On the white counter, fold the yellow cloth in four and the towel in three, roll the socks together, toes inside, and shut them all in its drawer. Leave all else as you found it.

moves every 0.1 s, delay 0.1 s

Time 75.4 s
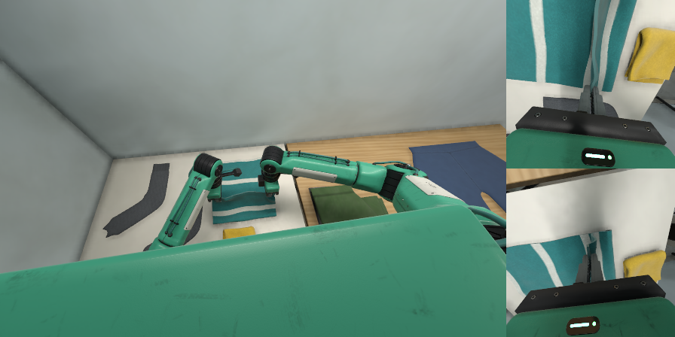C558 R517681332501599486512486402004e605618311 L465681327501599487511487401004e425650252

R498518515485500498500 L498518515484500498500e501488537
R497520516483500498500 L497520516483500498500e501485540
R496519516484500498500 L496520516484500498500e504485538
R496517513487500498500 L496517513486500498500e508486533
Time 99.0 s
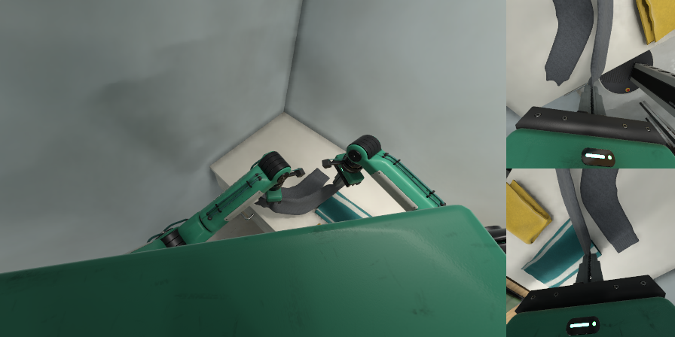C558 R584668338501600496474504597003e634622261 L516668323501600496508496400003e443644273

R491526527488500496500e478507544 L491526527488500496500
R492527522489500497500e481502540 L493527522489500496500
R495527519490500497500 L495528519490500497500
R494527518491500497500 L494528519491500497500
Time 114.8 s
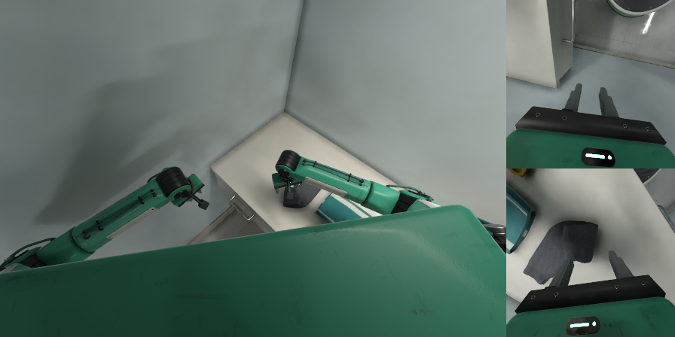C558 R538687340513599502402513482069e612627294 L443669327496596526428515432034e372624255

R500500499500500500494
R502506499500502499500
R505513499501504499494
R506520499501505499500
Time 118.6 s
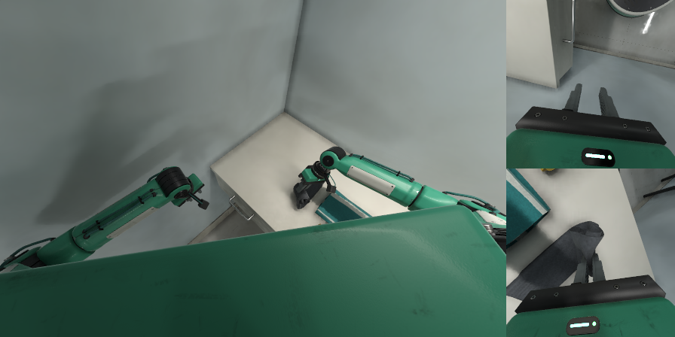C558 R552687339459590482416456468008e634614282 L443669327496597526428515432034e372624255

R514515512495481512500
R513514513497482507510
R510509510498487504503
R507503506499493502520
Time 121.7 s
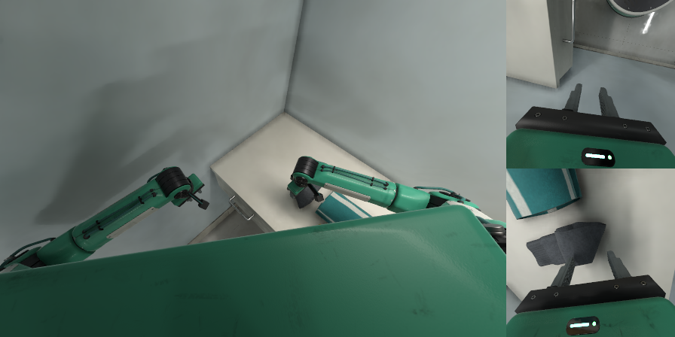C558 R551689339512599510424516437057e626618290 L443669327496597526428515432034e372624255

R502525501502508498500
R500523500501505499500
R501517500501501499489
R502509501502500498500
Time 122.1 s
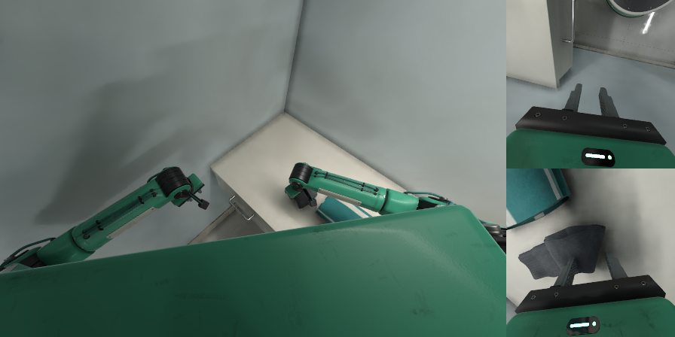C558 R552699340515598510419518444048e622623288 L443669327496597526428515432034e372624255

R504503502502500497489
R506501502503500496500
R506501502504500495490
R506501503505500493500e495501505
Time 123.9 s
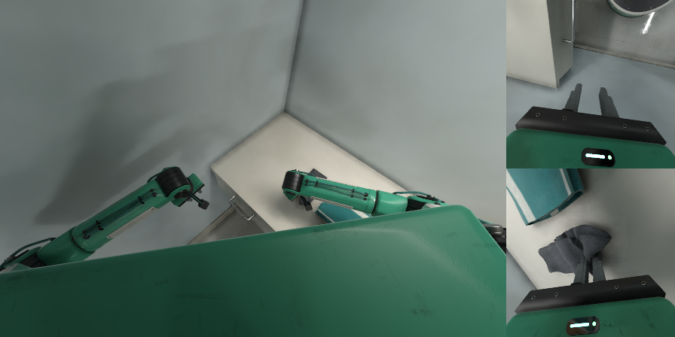C558 R557699343535591524425543449008e618625290 L443669327496597526428515432034e372624255

R503487499492500511500
R504480500488499518500
R504475500485499522500
R504473500484499523500
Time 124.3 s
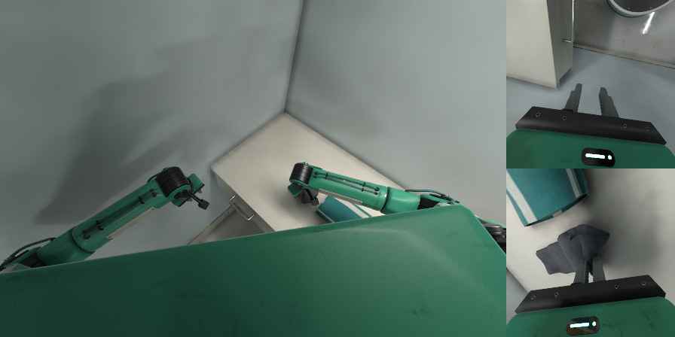C558 R558694343521597514421525444008e625620289 L443669327496597526428515432034e372624255

R504475500483499523500
R505483503483499524500
R506492507483498524500
R508502510483497523500
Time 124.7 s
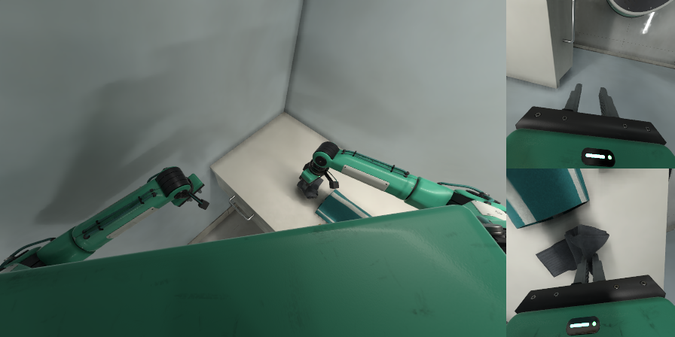C558 R560685343486598489420483442008e634611287 L443669327496596526428515432034e372624255

R511509512484497522500
R512513514486497519500
R513515515490497514500
R513516514493497508500
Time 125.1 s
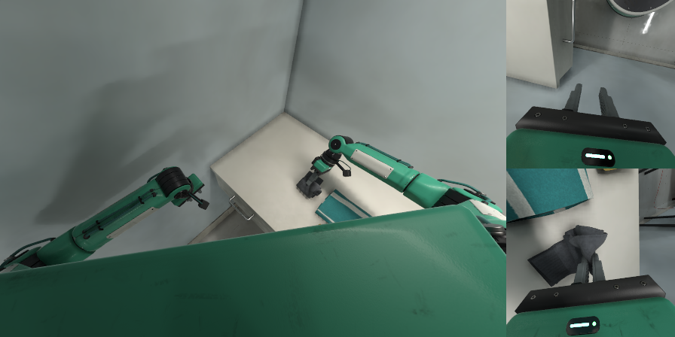C558 R564688349457584466435445448008e630614290 L443669327496597526428515432034e372624255

R513514513496497504510
R509508509498497502506
R506502505500499501516
R505499503
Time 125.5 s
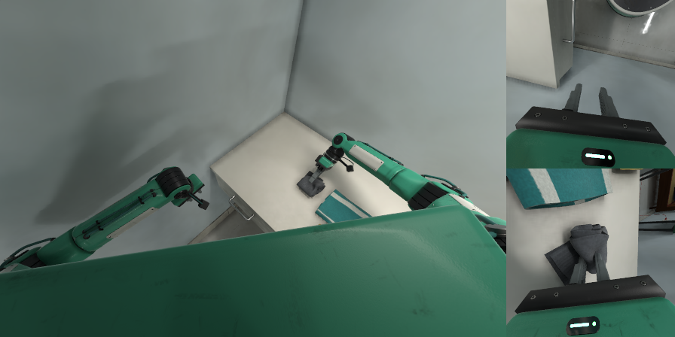C558 R570694355451576457443435450018e623617296 L443669327496597526428515432034e372624255

R505497503501500499528
R505495503
R505493504502500498500
R508485507505500494500
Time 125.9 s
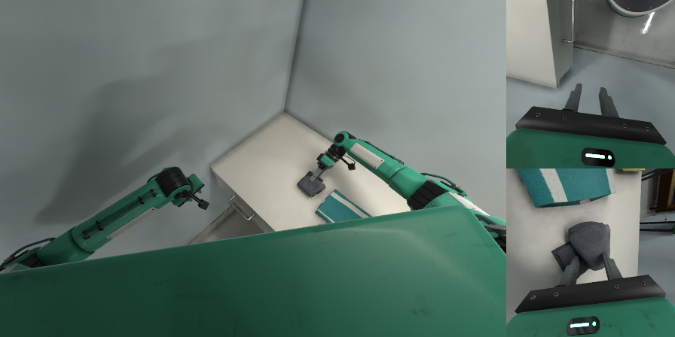C558 R572694357451577458443436449046e623616297 L443669327496596526428515432034e372624255

R510478508509500489507
R503480500514500484500
R493488489517500481507
R485495482518500479500
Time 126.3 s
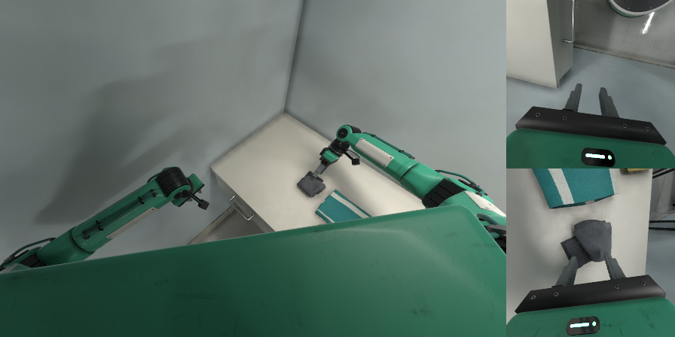C558 R575686359465588469434453442053e630611294 L443669327496597526428515432034e372624255

R480500478518500479508
R478502477518500479500
R479501478518500480503
R483500482514500484500
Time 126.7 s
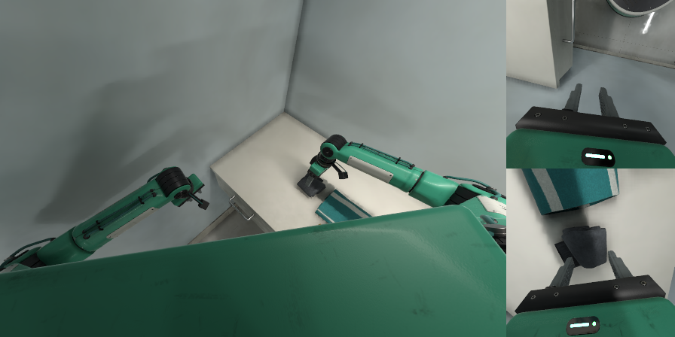C558 R567686351496600496425494434068e634609290 L443669327496597526428515432034e372624255

R489499488510500489500
R495499494
hold
R500500500500500500500
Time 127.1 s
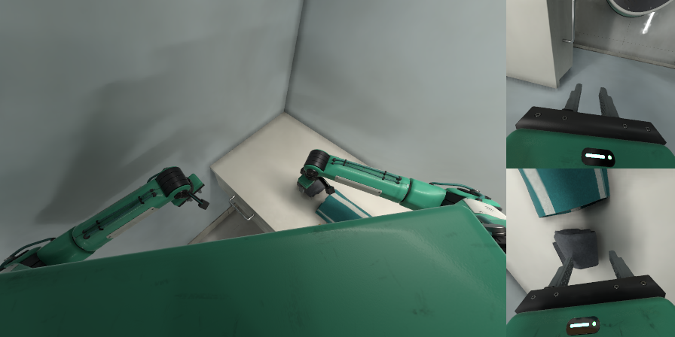C558 R562686345513599511426517435071e632613289 L443669327496597526428515432034e372624255

R500499500
R500500499500500500495
R501506500501500499500
R502513501501500498493
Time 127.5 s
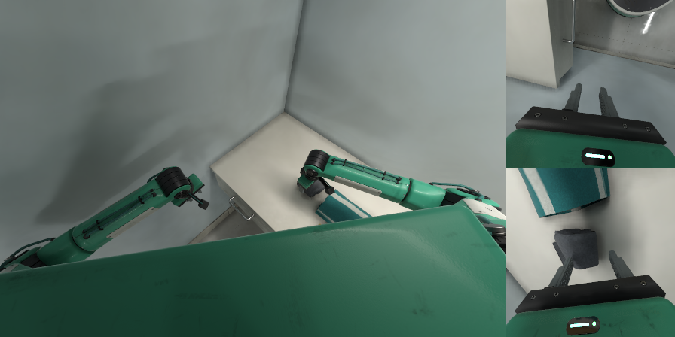C558 R562686345513599511426517435066e631613289 L443669327496597526428515432034e372624255

R502520502501501498500
R503525502e493507501
R502523501501500499500
R501518500501500499488
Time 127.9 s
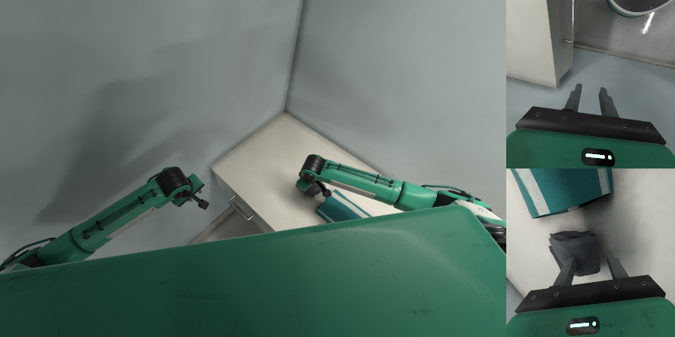C558 R563695347515598512426520436059e629616289 L443669327496597526428515432034e372624255

R502510501502500498500
R504503502503500497489
R505502502504500496500
R505503502505500494490
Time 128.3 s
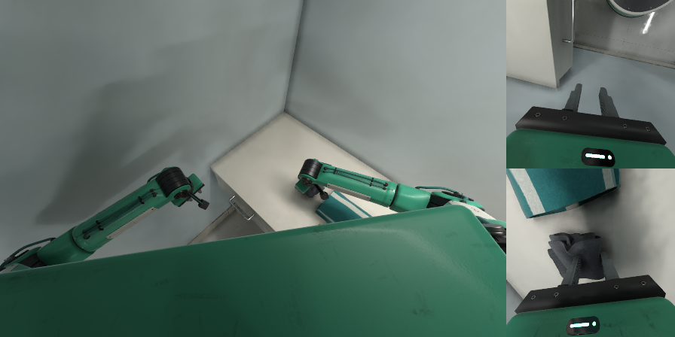C558 R564699348519597516426525437037e627617290 L443669327496596526428515432034e372624255

R506502503506500492490
R505502503507500492490
R505502502506500494490
R504502501503500496490
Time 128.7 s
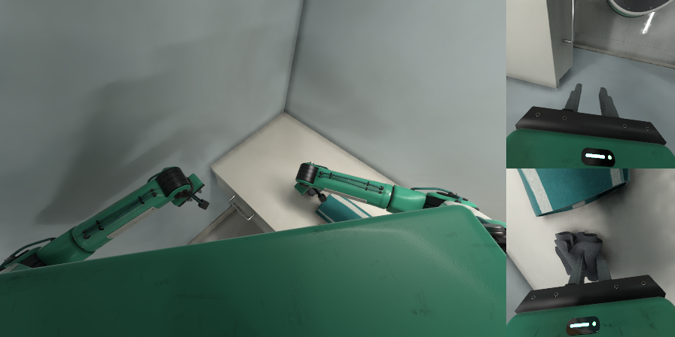C558 R566699350529592525430538440021e626619290 L443669327496597526428515432034e372624255

R504502501501500498490
R504503500500500499492
R504503500500500500493
R503502500500500500494
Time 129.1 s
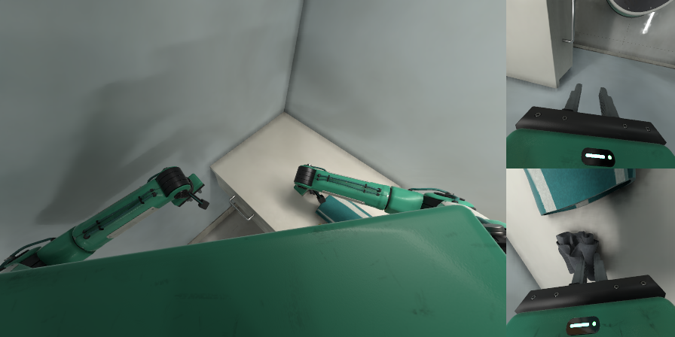C558 R567698351532590528432543441013e625619290 L443669327496596526428515432034e373624255

R503501500499500500493
R503501500499500500493
hold
hold
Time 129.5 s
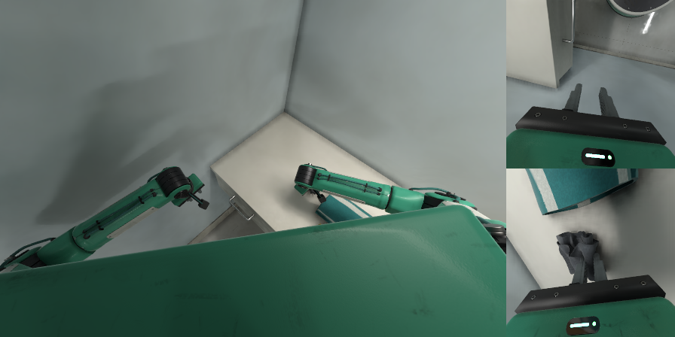C558 R567698351532591528432542441012e625619290 L443669327496597526428515432034e372624255

hold
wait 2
R504496500496501505500
R505489501491501510500
R506482502486500516500
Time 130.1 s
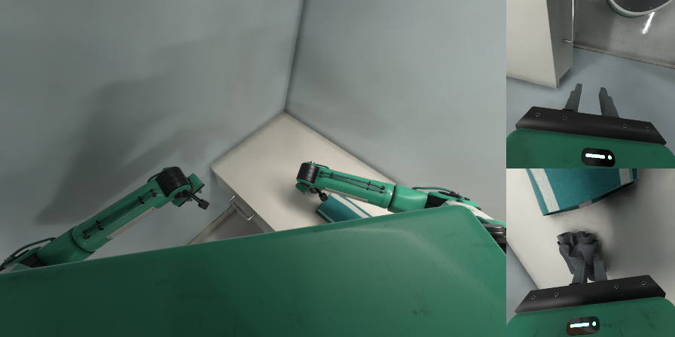C558 R568697351530592526430539440012e627618290 L443669327496597526428515432034e373624255

R505476502483500520500
R504472503482501522500
R504473503481501522500
R506483504481500522500
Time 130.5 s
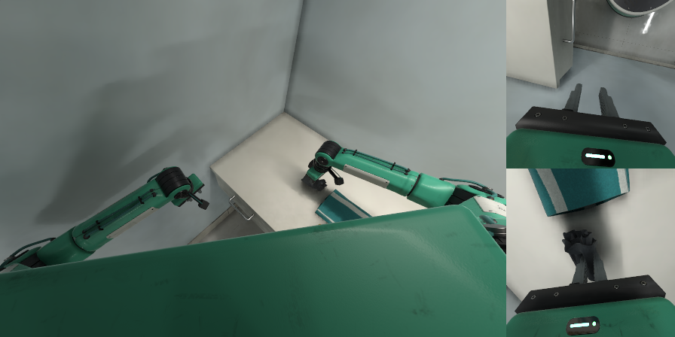C558 R570687352499600499424499435012e634609290 L443669327496596526428515432034e372624255

R508493507482500522500
R510502510481500523500
R511510510482500521500
R513514511486500517500
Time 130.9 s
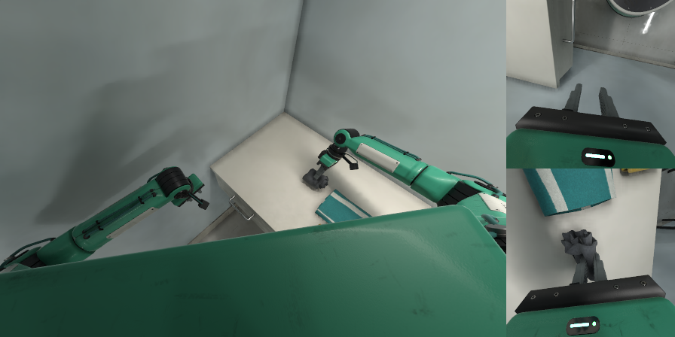C558 R574686356467590471432456442012e634608292 L443669327496596526428515432034e372624255

R515515513489500513500
R515515512493499508500
R514514510496499504510
R510508507499500501504
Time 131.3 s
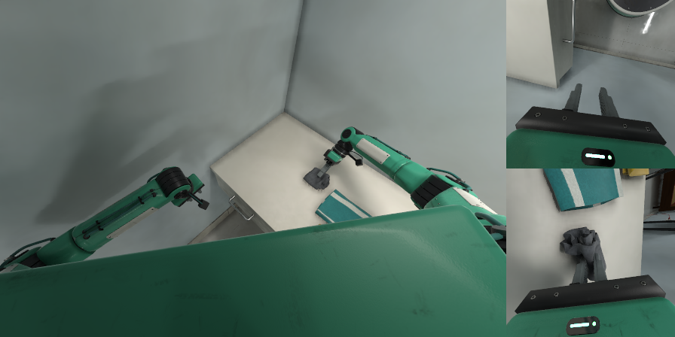C558 R581693361452577458442436449013e624613299 L443669327496597526428515432034e372624255

R506501504500500500513
R505498503
R505497503500500499525
R505495504501500499500
